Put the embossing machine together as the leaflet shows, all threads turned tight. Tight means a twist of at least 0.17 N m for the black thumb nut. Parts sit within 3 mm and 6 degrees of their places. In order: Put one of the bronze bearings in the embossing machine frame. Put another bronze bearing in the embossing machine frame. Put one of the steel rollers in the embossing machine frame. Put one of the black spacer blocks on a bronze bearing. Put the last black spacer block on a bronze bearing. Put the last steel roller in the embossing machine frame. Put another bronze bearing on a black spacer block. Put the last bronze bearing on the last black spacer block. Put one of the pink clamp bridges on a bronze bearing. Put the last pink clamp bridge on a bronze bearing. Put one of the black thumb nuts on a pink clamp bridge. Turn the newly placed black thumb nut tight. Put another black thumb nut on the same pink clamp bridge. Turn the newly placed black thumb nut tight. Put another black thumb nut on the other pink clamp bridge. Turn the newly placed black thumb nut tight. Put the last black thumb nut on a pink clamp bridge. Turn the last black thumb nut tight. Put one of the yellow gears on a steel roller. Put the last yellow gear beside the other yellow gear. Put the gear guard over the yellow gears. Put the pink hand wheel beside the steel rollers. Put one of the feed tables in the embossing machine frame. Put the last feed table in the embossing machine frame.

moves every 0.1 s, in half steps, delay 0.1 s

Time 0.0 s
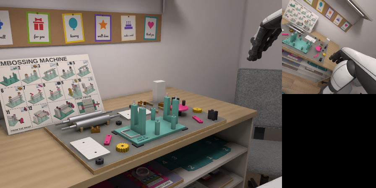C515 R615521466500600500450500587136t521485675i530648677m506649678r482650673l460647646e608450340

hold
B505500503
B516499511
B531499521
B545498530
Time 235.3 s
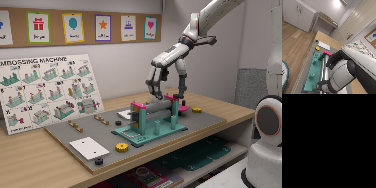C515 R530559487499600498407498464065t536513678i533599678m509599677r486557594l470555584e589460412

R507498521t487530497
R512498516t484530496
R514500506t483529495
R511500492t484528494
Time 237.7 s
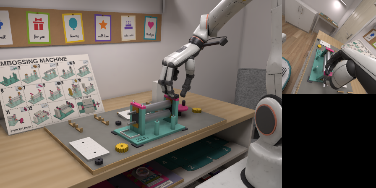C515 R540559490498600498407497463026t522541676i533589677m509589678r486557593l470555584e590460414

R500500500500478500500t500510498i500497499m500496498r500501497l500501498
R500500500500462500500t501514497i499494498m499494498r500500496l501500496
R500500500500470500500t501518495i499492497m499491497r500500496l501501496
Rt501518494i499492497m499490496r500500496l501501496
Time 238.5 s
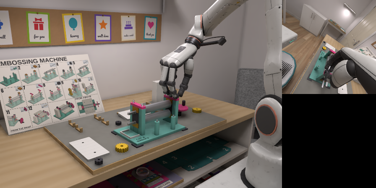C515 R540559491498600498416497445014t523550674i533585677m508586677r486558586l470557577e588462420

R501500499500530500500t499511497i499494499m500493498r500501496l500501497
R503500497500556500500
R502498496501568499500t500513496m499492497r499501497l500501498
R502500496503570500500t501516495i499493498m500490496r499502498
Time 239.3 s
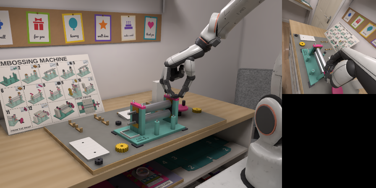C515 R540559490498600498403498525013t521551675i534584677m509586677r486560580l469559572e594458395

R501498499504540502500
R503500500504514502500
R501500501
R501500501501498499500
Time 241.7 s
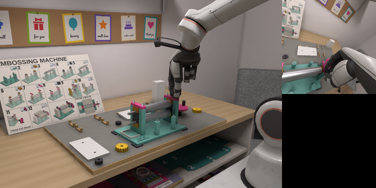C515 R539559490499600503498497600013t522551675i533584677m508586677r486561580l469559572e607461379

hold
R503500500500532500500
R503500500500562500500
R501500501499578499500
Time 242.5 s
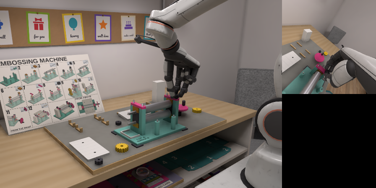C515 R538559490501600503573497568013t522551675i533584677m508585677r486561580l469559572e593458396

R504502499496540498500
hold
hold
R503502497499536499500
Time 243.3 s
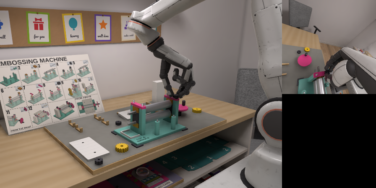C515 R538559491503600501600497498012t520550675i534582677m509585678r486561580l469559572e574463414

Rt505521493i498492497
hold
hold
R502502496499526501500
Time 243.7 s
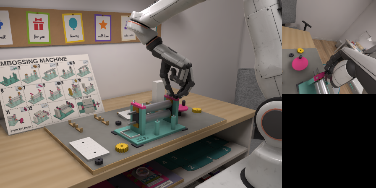C515 R538559491503600501599497484012t519550675i534582677m509585678r486561580l469559572e571465419

R502502496499550501500t506522492m499487494
R502502496497558500500
R502502496499556501500
R502502496497536503500
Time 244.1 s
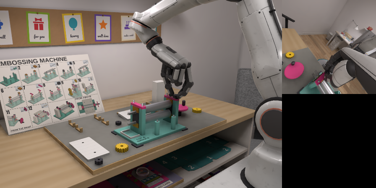C515 R539559491504600500587497451012t519550675i534582677m509586678r486561580l469559572e569467425

hold
Rt508522493
hold
R501498499500500500500
Rt509522492
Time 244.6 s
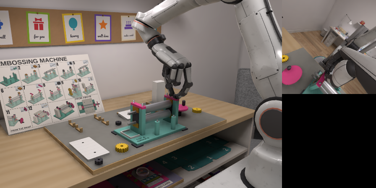C515 R539559491503600499582497442012t519550675i534581677m509586678r486561580l469559572e569468428

hold
hold
R501498499500500500500
hold
Rt510521492m499485493
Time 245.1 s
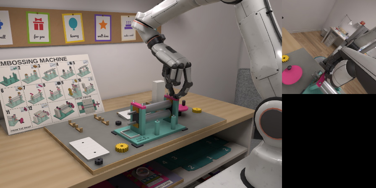C515 R539559492503600499582497443012t519551675i534581677m509586678r486561580l469559572e568468428

hold
Rt509520493m499486493
Rt503510497i499497499m500493497
Rt499500500i500501500m501500500
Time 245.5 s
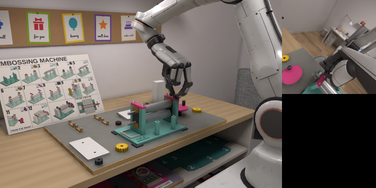C515 R539558492503600499582497443011t521551675i534582677m509586678r486561580l469559572e568468428

Rt499499500m500501500
Rt500498500i500501500m500501500
Rt500498500i500502500m499502500r501500500l499500500
hold
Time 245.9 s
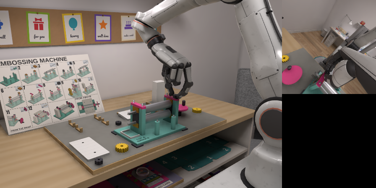C515 R539558491503600499582497443017t520548675i534584677m509589678r486561580l469559572e568468428

hold
Rr499500500l501500500
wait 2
R497478497499498501500t500499500i500501500m500501500
R489458494499494501500
R473462495499474501500t501498500i500503500r500498503l501499502
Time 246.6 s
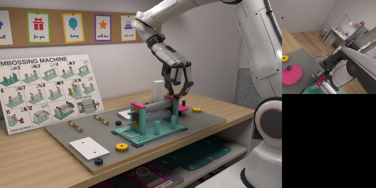C515 R538557491503600499582497443019t520547675i534585677m509590678r486561580l468559572e569468428

R459478498500454500500t501497501i500504501r500499505l501497507
R449488499500444500500t501497501r500499505l501498505
R445492497500440500500t501497501r500498509l501497505
R445494497501440501500i500501500l501499506
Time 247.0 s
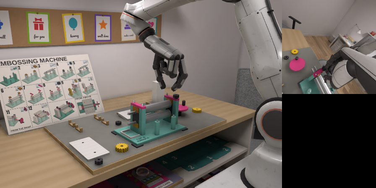C515 R530551491503600499595497470025t520544676i534589678m509591678r486559584l469557578e566468424

R446494499501440501500r500499507
R445494500501438501500
R443496499501438501500r500500502l500500502
R445498497501440501500
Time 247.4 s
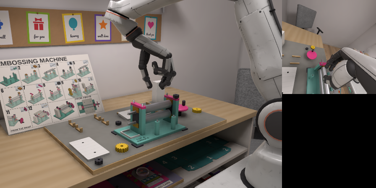C515 R517550491504600500599497516026t521543676i534590678m509591678r486557593l470555583e564467419

R446502499503440503500
R449510499501440504500
R452518499500440503500l501500500
R455528499503440503500
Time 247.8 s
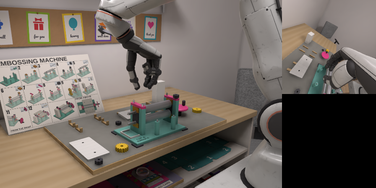C515 R505551491503600501580497559026t521543676i534590678m509591678r486557593l469555584e565465414

R458534499503438503500
R465540498500438503500
R469542499501440504500
R472546499501440504500
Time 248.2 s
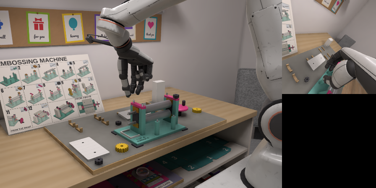C515 R495559491503600502545497589026t521543676i534590678m509591678r486557593l470555584e569463410

R475546499498438504500
R476548501498438504500
R476546501501440504500
R477546500501444504500
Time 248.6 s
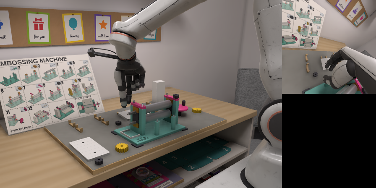C515 R488570491502600502499498600026t521543676i534590678m509591678r486557593l470555584e573462408

R482540498500452506500
R489540500500464506500
R496534501500478503500
R500522500500490503500
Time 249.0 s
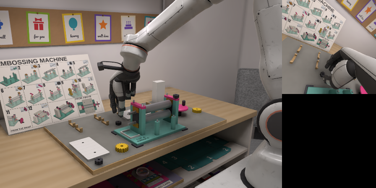C515 R483579491500600502463498593026t521543676i534590678m509591678r486557593l470555584e573462410

hold
hold
hold
hold
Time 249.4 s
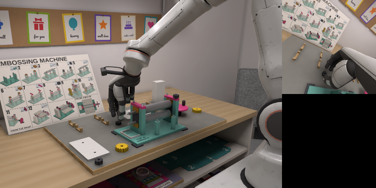C515 R482582491499600502459498591026t521543676i534590678m509591678r486557593l470555584e572462411

hold
R501512499
R501526499
R501530499
R501522499
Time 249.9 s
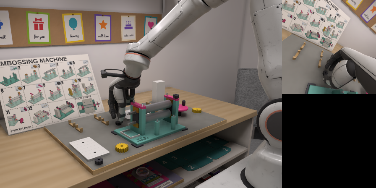C515 R483585491499600502459498591026t521543676i534590678m509591678r486557593l470555584e571463412

hold
R503502500
R503498500
Rt500502500i499497500m500496499
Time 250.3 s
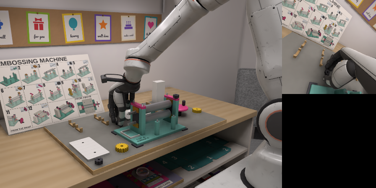C515 R482589491499600502459498591026t521543676i534590678m509591678r486557593l470555584e570463413

Rt500504500i499495500m500494499
Ri500495500
Rt500503500i500495500m500496500
Rt500499500i500495500m500496500
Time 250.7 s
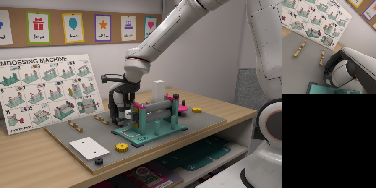C515 R483589491499600502459498591019t521546676i533586678m509586678r486557593l470555584e570463413

Ri500494500m500501500
Rt500503499i500499499m500500499
Rt501509498i499499499m500499499r500500497l500501498
Rt501510498i499500499m500497499r500500496l501500496
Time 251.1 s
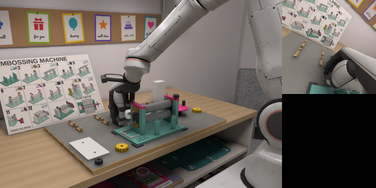C515 R483588491499600502459498591018t521544677i534582678m509585677r486557593l470555584e570463413

Rt501504499m500499500r500500496l501501496
Rt500503499i500497499m500498499r500500496l501501496
Rt500504499r500500496l500501496
Rt500506499m500497499r500500496
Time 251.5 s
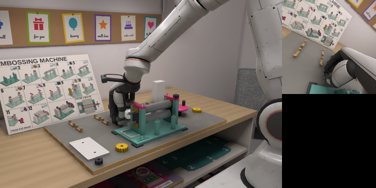C515 R483589491499600502459498591016t521547676i534584678m509584677r486557589l470556580e570463413

R501496499i499497499r499501496l500501497
R503482500500496500500i499496499r499501496l500501497
R504468502500492500500t501507498m500496499r500501496l500501497
R508464500500486500500i499495499r500501497l500501497
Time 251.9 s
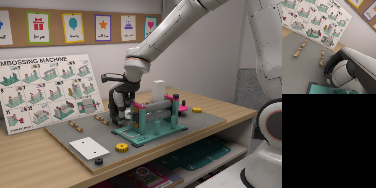C515 R483587491499600502458498591016t521547676i534584678m509584677r486558584l469558576e571463412

R511470500500480500500t501508498r500502498
R513472502500478500500r499502498l500501498
R513476502499478501500t501509498i499495498m500496498
R511478503499480501500r499502499
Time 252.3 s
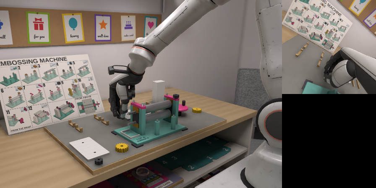C515 R484580491499600502446498584015t521547676i534583678m509584678r486559580l469559573e576461410

R510480502500482500500
R510478502500484500500
R511480500500484500500
R511482500500484500500
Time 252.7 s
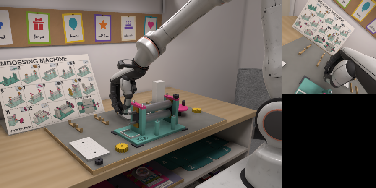C515 R486576492498600502435497576015t521547676i534583678m509583677r485561580l469559572e579461409

R510480502500484500500
R510478502499482501500
R510476502499480501500
R511476500500478500500
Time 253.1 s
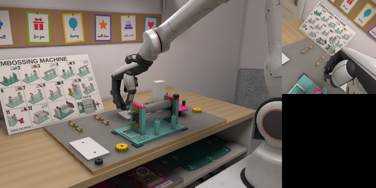C515 R488572492498600502426497567015t521547676i534583678m509583677r485561580l469559572e582460408

R513474502500476500500
R514470503500474500500
R517466503500470500500
R520462503500464500500
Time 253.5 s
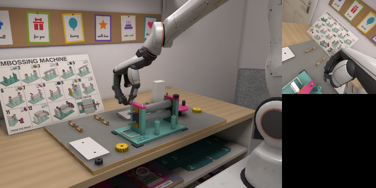C515 R490566493498600501415497552015t521547676i534583678m509583677r485561580l469559572e584460407

R524458505497462500500
R528456506497458500500
R535458508499454499500
R544460508499452499500
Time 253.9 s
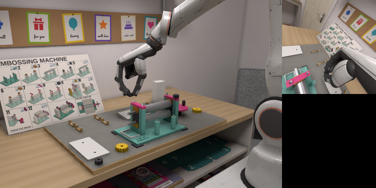C515 R495557493497600501403497525015t521547676i534583678m509583677r485561580l469559572e585460409

R549466508499450499500
R555478511499448499500
R561492511497448497500
R565500513496448496500
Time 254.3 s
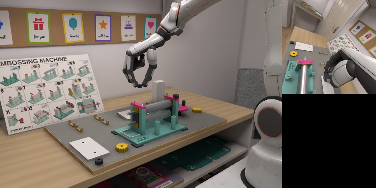C515 R505550495496600501401497487015t521547676i534583678m509583677r485561580l469559572e584461415

R565504513496448496500
R568506513497446497500
R566508511497446497500
R561510511497450494500
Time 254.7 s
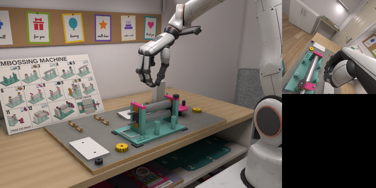C515 R518550498496600500414497449015t521547676i534583678m509583677r485561580l469559572e583464425

R554512510497456494500
R541520505497468494500
R528526503497480494500
R514518500497490494500
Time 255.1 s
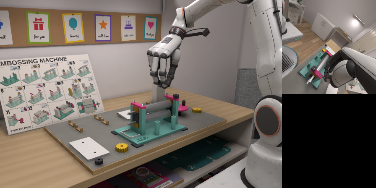C515 R529552500497600498435497424015t521547676i534583678m509583677r485561580l469559572e581468434

R507508499
R503500497500500497500
hold
R501500499501500499500
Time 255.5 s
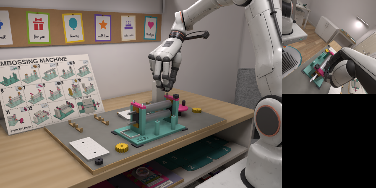C515 R531555500499600497438497421015t521547676i534583678m509583677r485561580l469559572e581469436

R503500497506500497500
R502500496510500496500
R502502496509500497500t502510497i499497499
R502506496
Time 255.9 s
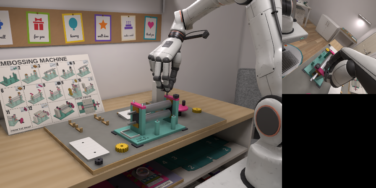C515 R531555500501600501438501421015t521547676i534583678m509583677r485561580l469559572e581468434

R501508499
R501508499
R501508499
R501506499
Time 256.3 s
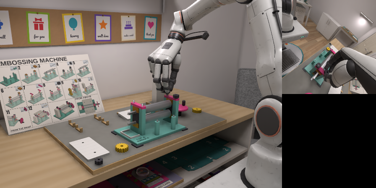C515 R531557500501600503438503421015t522548676i534584678m509583677r485561580l469559572e581468433

R503504497
hold
hold
R504500502494528503500t500511497i499494498m500494498l501500501
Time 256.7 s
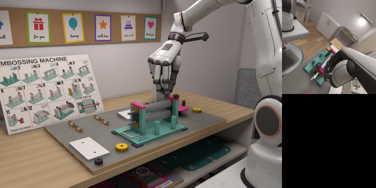C515 R531558500501600503438503421015t522548676i533584678m509583677r485561580l469559572e581468433

R507500502491554505500t501519494i499490497m499491496r500500501
R507500502494562506500t502524492i498487496m499488495
R506500500499560501500t502518494i498491497m499491496r500500499
R504500499501538501500t501505499i499497499m500497499r500500499
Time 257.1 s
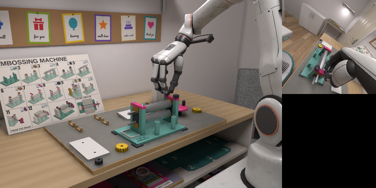C515 R532558501499600497414498450013t521549676i534583678m508583677r485561581l469559573e584466429

R504498499t500498500i500501500m501501500l500500499
Rt500498500i500502500m501501500
R503502500t500497500i500502500m500501500
R501502499t500497500i499502499m500502499
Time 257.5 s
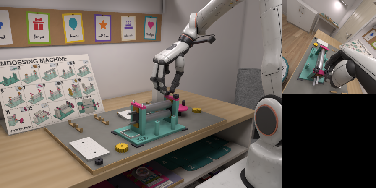C515 R532558501498600498409498460018t521547676i534586678m509586678r486561580l468559572e586464424

R499502496t500494501i499507500m500506500r500499502l501499502
R496502496t500489501i500513500m500513500r500496504l500499504
R494500497t500489500i500513500m500514500r500497509l501498504
R494500497i500507500m500508500r500500506l501498508
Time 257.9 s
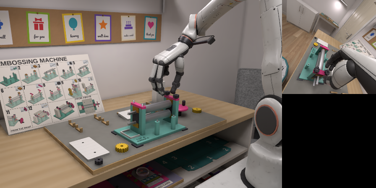C515 R531559500498600498409498460036t521539677i534596678m509595677r486558583l468558575e586463424

R496500496t500497500r500500505l501499505
R496500496r500500503l500500504
R496498496i500499500m500499501r500500503l501500502
R493498496r500500503l501500502
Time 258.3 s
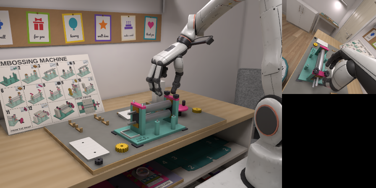C515 R530559500498600499409498460046t521534677i533600678m509600677r486558590l469557581e586463424

R493498493m500499500r500500503l501500502
R493498484l500500502
R491498476r500499502l500499502
R485496473t501501500
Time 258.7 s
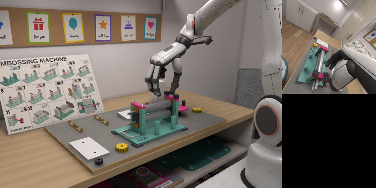C515 R528559498498600499409498459047t520531677i533599678m509599678r486558593l469556584e586463423

R478498477l501499501
R473498484t502508499
R469498494t500512498
R472500508t496514498
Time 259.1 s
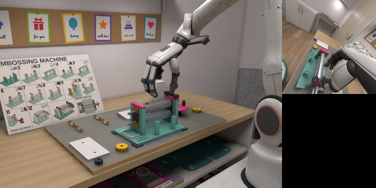C515 R524559493499600498408498460053t527525678i533599678m509599678r486557594l470555585e586462420

R478500521t492514498
R489500529t489510498
R501500533501498501500t486502499
R516502526t489495501
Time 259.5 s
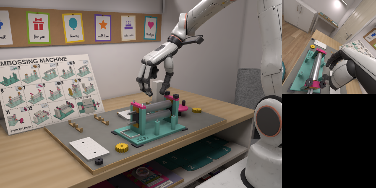C515 R520559497498600498408498460033t525545674i533599678m509599678r486557594l470555585e584463423

R528502515t492491502
R530502502t496488502
R530502491t501486503
R522500479t505486503
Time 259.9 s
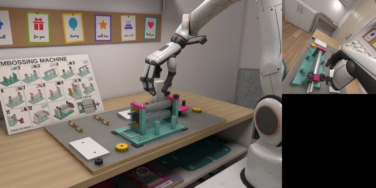C515 R524559500498600499409497460037t511541674i533599678m509599678r486557594l470555585e584464425

R513500471t508490502
R499500470t512497501
R486498474t513503500
R476498484t512508500
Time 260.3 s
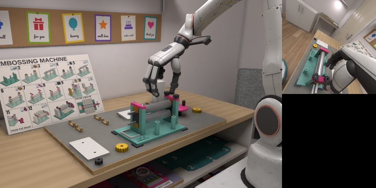C515 R526559495498600499408498460057t516521677i533599678m509599678r486557594l470555585e586462421

R472500494t508513499
R474500508t502516499
R480500519t496516498
R490500527t494514499
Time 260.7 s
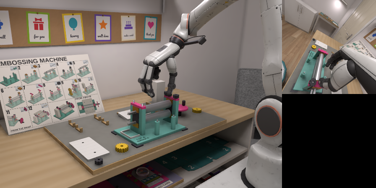C515 R522559494499600498408498461049t535529677i533599678m509599678r486557594l470555585e585463421

R502500531t487508499
R515500527t484500500
R528500518t485492501
R532502505t488486502
